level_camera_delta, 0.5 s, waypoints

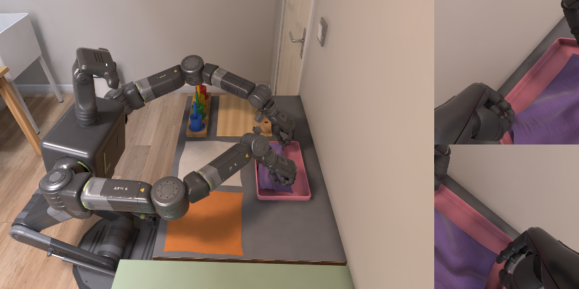R 202 824 714, 3 100 0, 100 -3 -1, 4, tips 12 33 121, 26 53 126, 5 51 126, -10 40 66, -22 39 60. L 234 826 922, 1 100 0, -95 1 32, 0, tips 17 -48 122, 23 -58 126, 4 -50 123, -10 -43 56, -22 -41 51. Base. Camera 891, -2 67 74, 100 4 0

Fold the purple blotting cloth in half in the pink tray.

R500500500500500500592t502457502i498549500m499552501r498565556l491560545 L500500500t502477488i498517493m501509494r500500500l500500500 B500500500
